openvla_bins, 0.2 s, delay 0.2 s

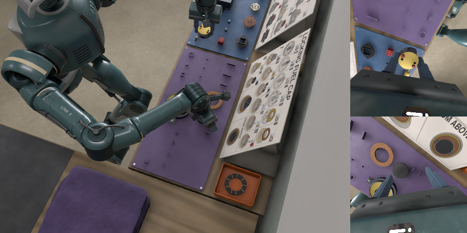R 109 5 1255, 24 31 92, 46 80 -39, 86. L 110 -326 1386, 3 45 89, -97 -21 13, 48. Base. Camera 1182, -3 -46 -89

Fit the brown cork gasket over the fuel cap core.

134 106 144 125 119 130 200 128 128 128 128 128 128 87 128 128 128
